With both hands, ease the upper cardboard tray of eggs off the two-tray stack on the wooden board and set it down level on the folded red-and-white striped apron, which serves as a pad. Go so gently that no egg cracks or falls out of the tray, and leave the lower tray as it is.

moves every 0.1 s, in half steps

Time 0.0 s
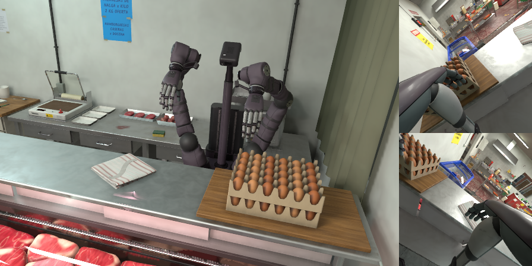C523 R475610585500600500475500403114t515476637i521609641m504609641r487610636l472611618e468613682 L555620541500600500525500597114t515524637i521391641m504391641r487390636l472389618e614611629

R500498502 L500498502
Lt506496502i501495499m500499500
Lt533476504i504480493m500486500r499495499l500499499
R500500502 Lt561434492i510462481m501462493r497482496l495493496
Lt556399467i512460474m501452484r492460485l489486490
Lt526409460i510475479m502454473r490454473l484477480
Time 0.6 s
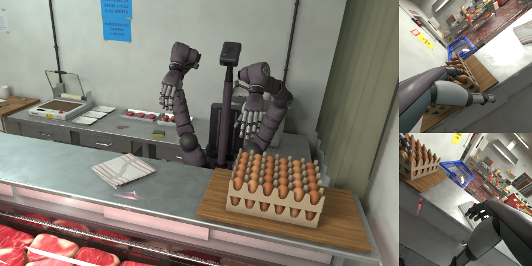C523 R475610585500600500475500403114t515476637i521609641m504609641r487610636l472611618e468613682 L555620542500600500525500597093t579460630i531352622m505352634r484367631l467383615e614611629

Lt501446471i505487486m501473477r492470478l482481479
Lt493478487i502492490r496488487l488487484
Lt494491495r498496495l492494491
Lt497494496
Rt506504502i501505499m500501500 Lm500496495l498497495
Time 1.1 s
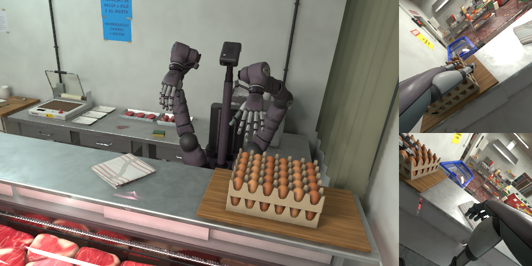C523 R475610585500600500475500403114t515476637i521609641m504609641r487610636l472611618e468613682 L555620542500600500525500597054t577402598i536337605m506329616r475335606l448365596e614611629

Rt533524504i504521493m500512500r499505499l500501499
Rt561566492i509534483m501538493r496523495l495507496
Rt556601467i512536477m501549483r492538485l489518487 Ll499497496
Rt526591460i510530474m502548471r490542476l482522481
Ri506519481r493527480l485518480
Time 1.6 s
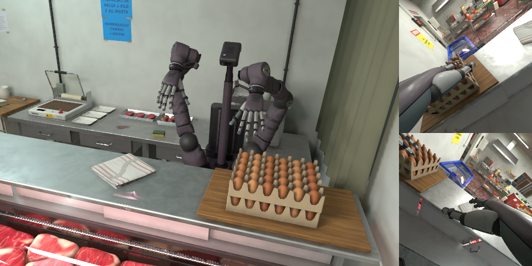C523 R475610585500600500475500403069t585574612i534654616m505664623r479650621l460627607e468613682 L555620542500600500525500597054t577400597i536337605m506325611r475335606l447363593e614611629

Rt493522487r496512489l489510487
Rt494509495m500502497r498506493l492506491
Rt497506496i500499501m500499501r500499501l495502496 Li500501502m500501502r500501502l500501501
R505500497500502498500i498486515m500485516r502487514l501490510 L506500499500498502500i498514515m500515516r502515516l503512513
R510502491499506494500 L513498493501494504500m500515516
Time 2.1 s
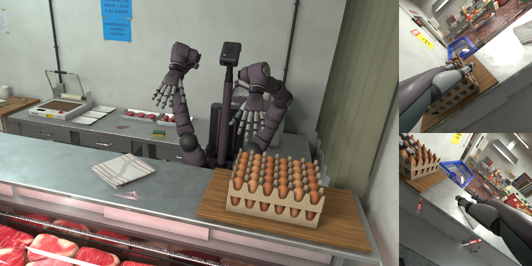C523 R475610585500600500475500403049t577599597i535659610m506668620r476659614l448634597e468613682 L556620541500600500525500597050t577400597i536341610m506329617r475339612l448366596e614611629

R523504476495516489500i498484515m500491508r502484514l503488511 L529496483503484512500i498514513m500516515r502515514l503513512
R536508460494526483500i497478516m500493504r502481513l504482513 L546494470502474518500i497522515m500523516r503522515l505518513
R552512444492534477500i499493506m500493504r502481512l501494505 L564492459504466524500t499500500i500502501m500501501r500501501l500501501
R562516435491536473500i499489507m500487507r501488507l503490506 L578492450504464526500t498499500i500505504m500504503r501504503l501504503
R569520429491536473500i500499500m500500499r500499501l501499501 L586492446504462526500t497498499i499509506m500510505r501509505l502506504
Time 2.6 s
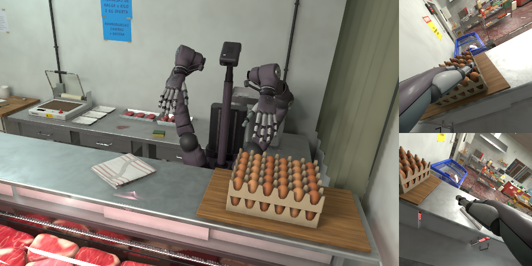C523 R485612576513599494457501410027t576600597i533636630m506648637r479631635l452616613e468612677 L565619534486599501506499600032t576400597i533359626m506347633r478357627l451381610e616612629

R569520427491536473500t498501499i500496502m500497502r500497501l501497502 L589492445504462526500t496497499i498515509m500517510r502516509l503511507
R569520427491536473500t496503499i499495502m500493504r501494503l501496502 L590492447504462526500t495497499i498511505r501511506
R569520429489538474500t495504499 L590492447504464526500t495497499i499507503m500510505r501509504l501504502
R570520431489536474500t494504498i499495503r501495502 L590492447504464526500t504503501i500497499m500499499r500498499l500500499
R568522432489536472500t504497501i500501500m500498501r500504498l499500500 L590492447504464526500m500496498
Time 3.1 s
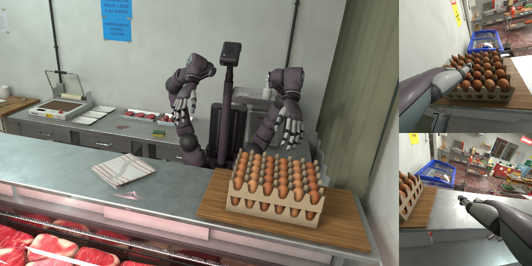C523 R501617559529594482434506425014t571604595i531628634m506639641r480625638l455609616e469610665 L584617522466594499478494597011t571397596i531375635m506367644r480375637l455392617e615612627

R568520432491536471500r499505497l500501500 L592492446502462526500
R566522432491538471500 L592492448502462526500
R566522434491538471500 L592492448502462526500t501501500
R566522434489536472500 L592494448505464528500
R564522433489536472500 L590498447505464528500
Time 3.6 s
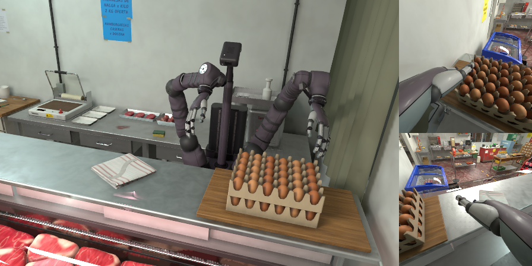C523 R517621542541584465418518446019t577600597i532629633m506639642r479630635l454610616e471610650 L604615509449585489454483587019t576401597i531371634m506362642r480370635l454391616e612612618

R561522431489536472500 L586502442504464526500
R559524430491536471500 L579508435502464526500
R552524427491536471500 L569514429502464526500
R545526423491536471500 L555524424502462526500
R538526419489536472500i500498501m500497501r501495502l500498501 L542532422504462526500i500502500m500503501r500503502l501504502
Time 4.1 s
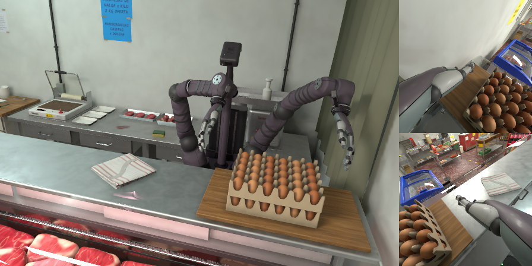C523 R530626524546572447411533468019t577600597i532630633m506639642r479630635l454610616e477612634 L621617493437574475436469571020t576401597i531371634m506362642r480370635l454391616e609618599

R526526413489536472500i499488505m500485506r502484506l502490504 L525540420503464528500i499512504m500514505r502514506l503513505
R517526411489536472500i498488505m500485506r502484506l502490504 L509546421503464528500i498513505m500515505l503513505
R507526410489536472500i498487504m500484505r502484505l503490503 L496550425503464528500i498515505m500516505r501513504l503512504
R498526410489536472500i498487503m500485503r502484503l503489502 L482552428502464526500i498515504m500516504r501513503l503512503
R489524412489534474500i498487502m500485503r502485502l503489502 L475552434502466526500i498514503m500517503r501513502l503512502
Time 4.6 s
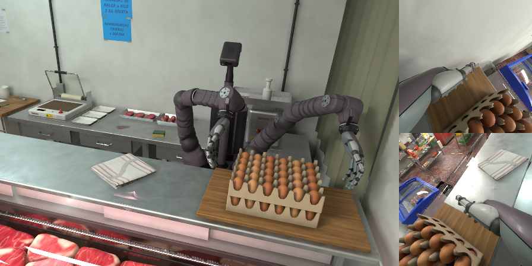C523 R533632503542557430414550490000t577600597i529612640m506617649r482606643l458595621e484617620 L623628474432560459428452550000t576401597i529390640m506384649r482389642l459409622e607625586

R485522415492530475500i498486502m500484502r502485502l503488502 L473548439502468524500i498514502m500516502r502514502l503511501
R482518428493524481500i498486502m500484501r502484501l503487501e521534443 L475542450502474518500i498514501m500516501r502514501l503511500
R481514441495516487500i498485501m500484500r502485500l503488501 L476534461501482512500i498514500m500517500r502515501l503511499
R483510457496510493500i498486500m500484500r501486499l503488500 L481524472499490506500i498514499m500516500r502515500l503511499
R489504472i499487499m500484499r501486498l503488499 L485516481i498514499m500516499r502515499l503511498
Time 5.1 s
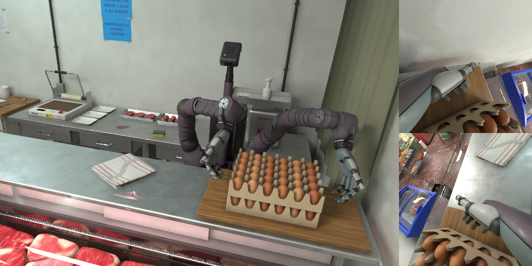C523 R530636486537549421421561501000t577600597i526588642m506590651r485581644l463575623e489624608 L618637461432552448427442536000t576401597i526414641m505412651r485413644l464428622e605627583

R495502487i499486498m500484498r501486497l503489498 L492506492i498514498m500515498r501514498l503512498
R497500497i498487498m500485497r502487496l503489498 Li498514497m500514497r501514497l503511497
Ri498487497m500486496r502487496l503489497 L497498503500500500500i499513496m500514496r501514497l503511497
Ri498487496m500486495r502487495l503489496 Li499513496m500513495r502514496l503510496
Ri499488495m500487495r501490496l503490496 Li499512495m500513495r502513495l503509496
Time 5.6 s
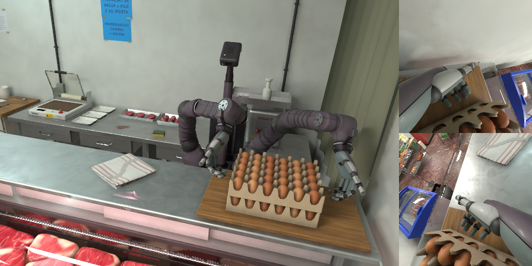C523 R530636484536548420421562501000t577599597i523566638m506565646r488558638l468556619e490625607 L617638460433551447427442536000t577401597i523437637m505436645r487437640l469447618e604628582

Ri500499500m500499500r500499500l501500500 Li500501500m500501500r500499500l501500500
Rt499501500i500498500m500498500r500499500l501499500 Lt499499500i500502500m500502500r500501500l500501500
Rt496503499i499496499m500497499r500497499l501498499 Lt496497499i499503499m500503499r500503499l500502499
R498496507i499494498m500494497r501495498l501496498 L498496507t494495498i499506498m500506497r501507497l501504498
L496496507t494496498m500503498
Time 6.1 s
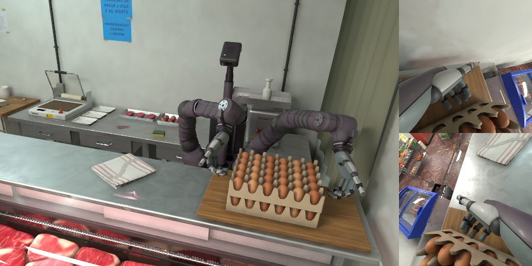C523 R530636484536548420421562501000t574602596i522557635m506557643r488552635l470550616e490625607 L617638460433552447427442536000t573398596i522445634m505444643r488445637l471452615e604628582

Rt497502499i500498499m500498499r500498499l500498499 Lt495497499i500502499m500502499
Rt497502499 L497496505t496498499r500502499
Rt496502499r500500499 Lt497498499r500501499
Rt496502499r500501500 Li500499500m500499500
Lt501500500r500501500
Rm500501500 Lt502501501r500501500
Rt501500500 Lt503502501
Rt502499500r500501500 Lt503502501
Rt502499501 Lt503502501
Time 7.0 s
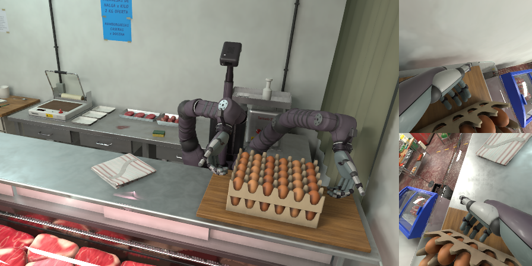C523 R529636484536548420421562501000t569605594i522556634m506556642r489551634l470548615e490625607 L617638460433552447427442536000t570396595i522446633m505444642r488448635l471453615e604627582

Rt502498501 Lt503502501
Rt502498501 L497498505
R501504506t502498501 L496502509t502502501
R504512507t502499500 L493508514
R509524512t502499500 L491518521500498500500t502501500m500499500r500499500
R514530515 L486524526
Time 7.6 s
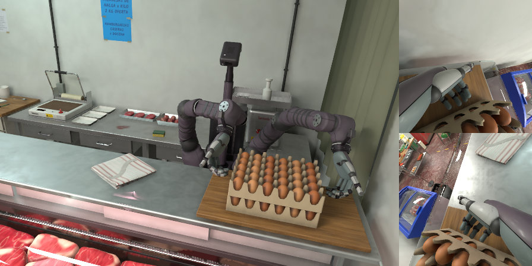C523 R530638485536548420421562501000t572603596i522556634m506556642r489552634l470548615e489624608 L616639462433551447427442536000t574399596i522446633m505444642r488448635l471453615e604625586

R521532511500498500500 L478526528t501501500
R526526506 L473520525
R527516502t501500501 L472512519
R527506500 L472504513t501500500l500499500
R522500499 L474498511
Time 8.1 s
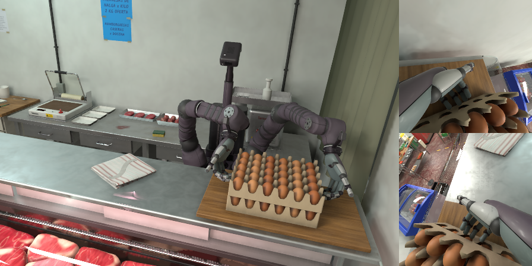C523 R536644485537548421421562501000t574602596i522556634m506556642r489552634l470548615e490624607 L611644466433551446427442535000t575400596i522446633m505444642r488447635l471453615e604619594

R518496498t500499500 L475496508
R514496499t501499500 L482496509
R510496500t501499500 L485496508
R507496502
Ri500499500 L497496503
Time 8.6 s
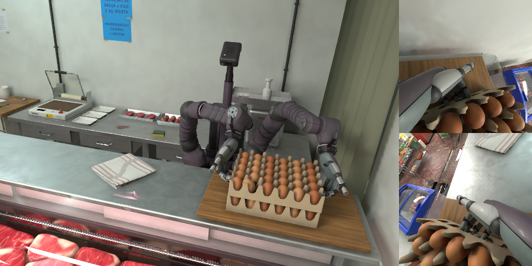C523 R539643485537548421421561501000t574601597i522557634m506556642r489552634l470548615e493625606 L608643467433551446427442535000t576399596i522445633m505444642r488447635l471452615e604618596

Rt499501500
hold
hold
hold
R502494501 L497492503
R504488501 L497488503
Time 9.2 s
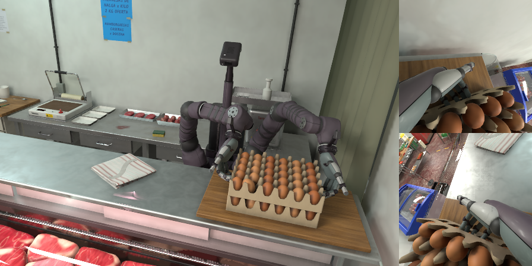C523 R539643485537549421421561501000t573602597i522558635m506556642r489553635l470548615e493625606 L608643467433551446427442535000t576399596i522444633m505444642r488447635l471452615e604618596

R504482501r500499500 L497482503
R504478501 L497480503i500501500
R502474501 L497476503m500501500
R503468503 L495470503
R501464506 L495464505t499500500r500501500l500501500
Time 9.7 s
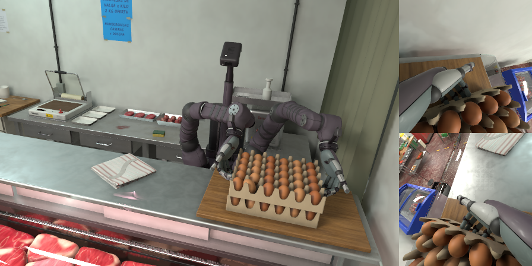C523 R540640484537549421421561501000t573602597i523560636m505561644r488553635l470549616e496626605 L608640466433552447427441535000t576399596i522442635m505439644r488447635l471451616e603618595

R502460508t499500499m500494498 L494460508t498499500m500506498l500502499
R500464508t499501499i499495498r500498499 L494464508t496498499i499504498r500502499
R501468506t498502499l501499499 L493472506t495497499
Rt495503498 L493480506t495497498
R501484506t497502499 Lt496497499
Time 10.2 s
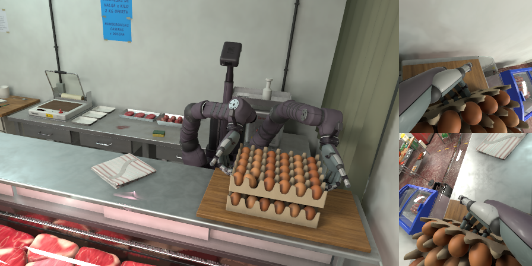C523 R540635484537549421421561501000t569605595i523560636m505561644r488552635l471549615e498627604 L608635467433552447427442535000t569396595i522442634m505439644r488448635l470451615e602619594

Rt497501499m500494497l500499500 Lt497498499
Rt498501499
L495490505
Rt498501499
Lt501500500
hold
hold
hold
hold
hold
hold
Lt500501500
hold
hold
Lt501500500
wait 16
R496486507 L487488507
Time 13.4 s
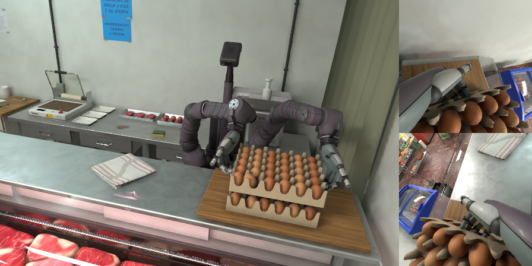C523 R540635484537549421421561501000t565607593i522560636m505561644r488552635l471549616e498627604 L608635467433552447427442535000t569395594i522442634m505439644r488448635l470451615e602619594

R486482512 L478484510
R469476516498500499500 L460478514
R452472522 L443474518
R431472529498502499500 L421474524
R412476536500502500500 L402476530500502500500
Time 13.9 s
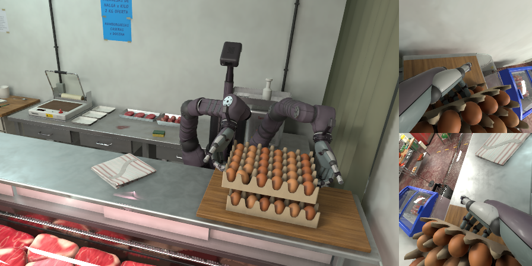C523 R532632486536548420421562502000t565607593i522560636m505561644r488552635l471548615e492624608 L600632469433552446427442535000t569395594i522442634m505439644r488447635l470451615e601617597

R397480542500504500500 L387482534500504500500
R386484547500506500500 L375486535
R380488548500506500500 L368490535498506500500
R378490549500506500500e435478563 L367492535
R380490548500506500500e442482564 L367490535498506500500i500504499
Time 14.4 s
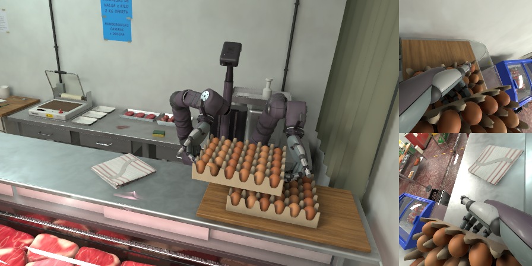C523 R507631495533549419421561505000t565607593i522560636m504561644r488552635l471548615e477617622 L574631475432552448428442537000t569395594i522442634m505439644r488447635l470451615e598613605

R381490550500508500500e450486564 L369490537500506500500
R381488550499508502500e458486564 L368490535500506500500
R381490550500508502500 L367492535500506502500
R381490550500508502500 L367494535499506502500
R382494550500508500500 L368498535498506500500
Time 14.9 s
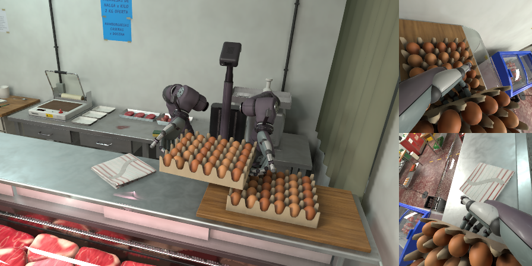C523 R480631505527550418421560511000t565607593i522560635m504561644r488552635l471548615e468614636 L546631481430552451429442539000t569395594i522442635m505439644r488447635l470451615e592612608

R382498550498508500500 L368502535498506500500
R384504547500508502500 L368506535500506500500t499500500
R384508547500508502500 L370510534500506500500
R386512547500508502500 L370514534498506500500
R386516549499508502500 L373518536499506502500e434506500
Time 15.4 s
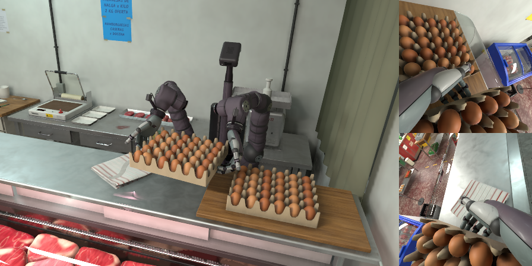C523 R453635514522551417421560516000t565607593i522560635m504561644r488552635l471548615e464612648 L518634488428552454430442542000t568395594i522442635m505439644r488447635l470451615e581612607

R386516549499508502500 L373520536499506502500e432508498
R388518546500508502500 L373520536500506502500
R387518544500508500500 L375520535498506500500
R389518544500506500500 L375520535498506500500
R387518544499506502500 L375520535498506500500
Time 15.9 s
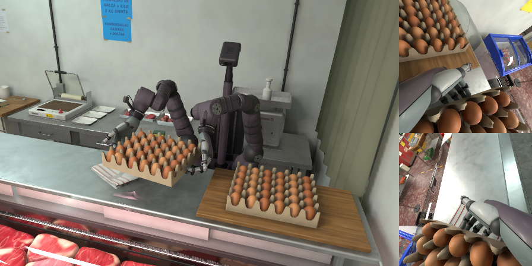C523 R427641523516551416422559521000t565607593i522560635m504561644r488552635l471548615e462612656 L490641494427552456432442545000t568395594i522442635m505439644r488447635l470452615e566614607

R389516544499506502500 L377520537
R395518540500506502500 L383522535500504502500
R408520535501504504500 L397524532500504498500
R427524528504504507500 L414526527499504494500
R451526520507502511500 L439530521495502489500
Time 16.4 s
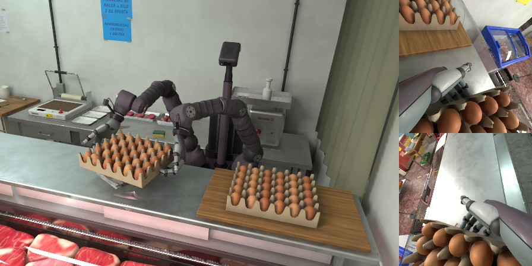C523 R403648531512553416422557525000t565607593i522560635m504561644r488552635l471548615e460613656 L466648501426553458432443547000t568395594i522442635m505439644r488448635l470452615e550620606

R474526513510500514500 L462528513495500487500
R491520504509500512500 L480522509497500486500
R499514502507500511500 L491514506497502488500
R502508501 L498510507
R505506503501500504500r500499500 L499508506
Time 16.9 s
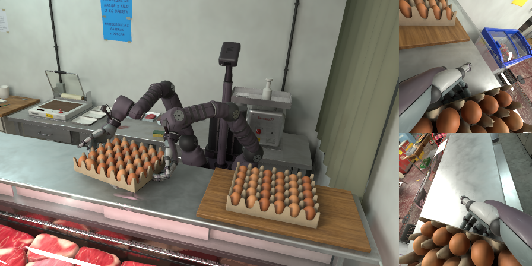C523 R399655533507559420418549529000t565607593i522559635m504560644r488552635l471549616e459613655 L461655502431559457428451548000t568395594i523443634m505440644r488448635l470451615e544624606

R505506503 L499508506
R505510503 L499510506500500500500
hold
Rt501500501 Lt501500500
Rt502499501i500498499r500501500
Rt502499501m500499500 Lt501501501m500502499r500499501
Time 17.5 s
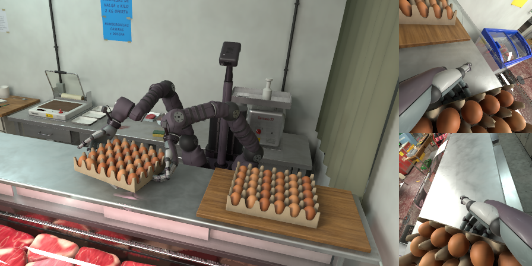C523 R399656533507559419417549529000t567606594i523557634m505556642r489550634l471548615e459613655 L461656502432559457427451549000t569395594i523443634m505442643r489450634l471452615e544624606

Rt503498501 Lt501501501
Rt503498501r500502501 Lt502501501
Rt503498501 Li499503499
R502502501 L501504504
R497502505t502499501 L506504501t501501500
R490502509 L514504497
R483500513t501499500 L521502493
